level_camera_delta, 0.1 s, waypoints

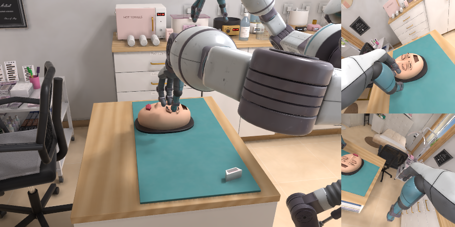R 183 213 1434, 0 100 0, -100 0 1, 119, tips 21 -14 152, 30 130 154, 6 130 155. L 0 430 957, -3 100 0, 42 1 -91, 31, tips 21 -32 153, 30 -84 155, 6 -83 154. Base. Camera 1371, 0 44 90, 100 0 0

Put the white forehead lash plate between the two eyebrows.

R500500500500500500500 L506500490500522499500t500500500i500499500m500500500 B500500500
